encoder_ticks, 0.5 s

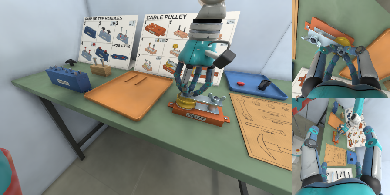R joints 2 69 30 136 128 -67 60, 297 -252 317, 24 88 -40, 97 -24 4, 126, tips 0 -73 123, 72 0 123, 0 72 123, -72 0 123. L joints 96 40 -97 101 -84 67 -109, 435 105 70, 0 1 -100, -99 12 0, 21, tips 0 17 123, 18 0 124, 0 -17 123, -18 0 124. Torso joints 412. Base. Head 35 34. Camera 149 51 223, 68 48 -56, 57 -82 0
2076,2835,2390,3597,3507,1290,2727,126,0,-73,123,72,0,123,0,72,123,-72,0,123,3138,2500,945,3193,1094,2816,803,21,0,17,123,18,0,124,0,-17,123,-18,0,124,412,0,0,2048,2446,2436

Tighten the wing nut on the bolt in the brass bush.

2076,2835,2390,3598,3506,1290,2727,126,0,-73,123,72,0,123,0,72,123,-72,0,123,3169,2560,971,3257,1095,2801,918,50,0,32,123,32,0,123,0,-32,123,-32,0,123,412,0,0,2048,2446,2436
